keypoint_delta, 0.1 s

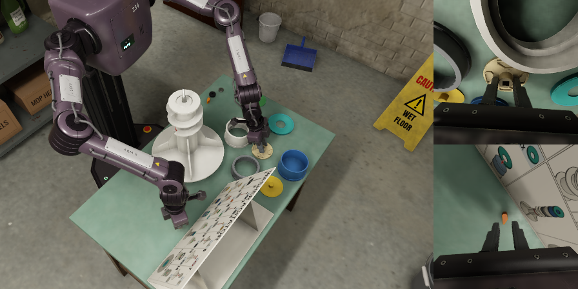R -107 1158 497, 0 100 0, 38 0 -92, 22. L 214 1186 834, 32 94 -13, 39 0 92, 25. Base. Camera 1915, 2 82 58, 100 -2 0

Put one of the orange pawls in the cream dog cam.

R500500500 L500497500497500493502500506 B500500500
